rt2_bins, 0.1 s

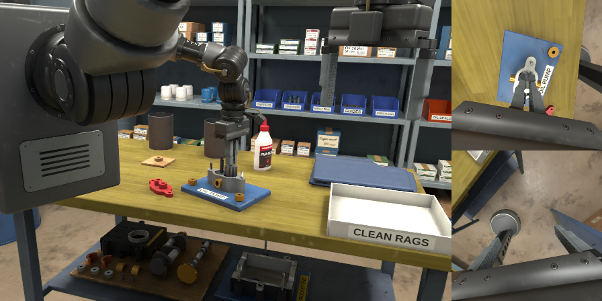R 329 -481 1347, 0 0 -100, 0 -100 0, 110. L 615 39 1084, 0 0 -100, -99 -12 0, 10. Camera -160 -701 1422, 68 67 -28, 71 -71 3

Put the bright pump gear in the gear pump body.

0 128 128 128 128 128 128 0 128 128 126 128 128 128 254
